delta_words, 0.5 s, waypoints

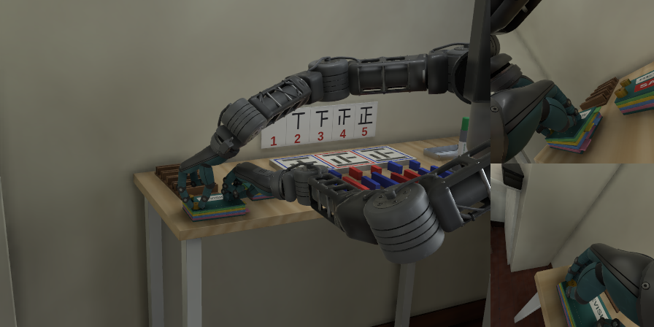R -101 500 1281, -1 100 -1, -91 0 41, 10, tips 12 36 123, 23 57 124, 7 64 126, -10 41 58. L -24 505 1333, -58 74 35, 63 67 -38, 0, tips 15 -49 122, 25 -50 126, 7 -51 127, -10 -41 62. Base. Camera 541, 0 30 95, 100 -2 0

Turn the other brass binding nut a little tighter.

R right 4 down 2 cw 28 close 9t506518494i498493498m499485494r499502497 L right 1 down 6 near 1 tipnear 1t500500500i498506498m499506497r500500500 B500500500
